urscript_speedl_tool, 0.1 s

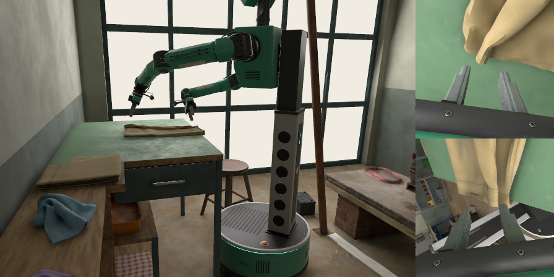R -99 348 1951, 23 58 -78, -16 81 56, 40. L -477 326 1881, -35 93 -11, 28 0 -96, 40. Base. Camera 1225, 0 25 97, 100 -1 0

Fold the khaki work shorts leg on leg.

speedl(in_tool([0.003, 0.000, -0.030, -0.21, 0.00, 0.01]), a=5) # right
rq_move(162) # right
speedl(in_tool([0.015, 0.025, -0.027, 0.06, 0.12, -0.03]), a=5) # left
rq_move(162) # left
set_base([0.000, 0.000, 0.00])
